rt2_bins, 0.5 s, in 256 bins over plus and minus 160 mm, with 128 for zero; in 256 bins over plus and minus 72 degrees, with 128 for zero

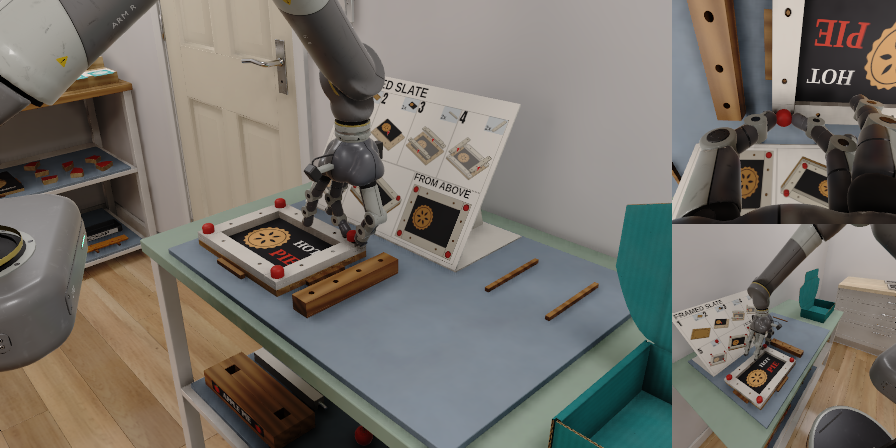R 578 304 66, -1 3 -100, -42 91 4, 18, tips 0 -22 175, 30 94 176, 0 20 178, -30 100 174. Base. Camera 298 -665 563, 22 87 -43, 96 -27 -4

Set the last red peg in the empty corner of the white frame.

0 123 138 148 128 128 128 203 128 122 128 128 144 119 128 133 128 128 140 121 128 128 128
